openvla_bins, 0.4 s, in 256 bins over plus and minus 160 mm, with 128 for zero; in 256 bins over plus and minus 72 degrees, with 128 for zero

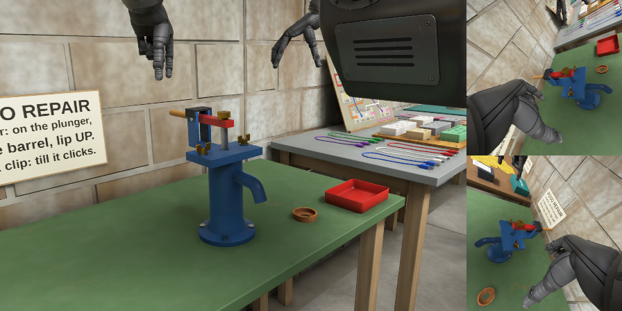R 150 -218 844, 2 96 27, -99 -2 15, 81, tips 13 -10 103, 18 89 104, 3 90 105, -11 90 102, -24 88 86. L -121 -145 622, 2 96 27, -3 27 -96, 45, tips 13 1 105, 13 -77 106, 5 -37 63, -9 -33 56, -18 -33 50. Base. Camera 414, -2 -96 -27

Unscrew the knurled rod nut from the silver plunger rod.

128 128 128 128 128 128 255 128 128 128 128 128 128 128 128 128 128 128 128 128 128 128 168 127 188 129 149 133 23 130 104 125 130 150 124 128 127 125 128 128 126 129 128 127 128 128 128
